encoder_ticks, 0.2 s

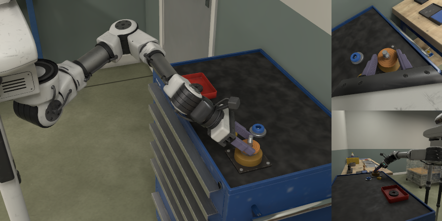R joints -33 100 89 124 -49 -64 105, 739 -287 58, 68 -40 -62, -50 -86 0, 53. Torso joints 638. Base. Camera 137 -1027 831, 35 74 -58, 90 -43 0
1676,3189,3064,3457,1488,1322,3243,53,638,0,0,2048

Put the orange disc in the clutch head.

1676,3187,3066,3457,1492,1322,3241,67,638,0,0,2048
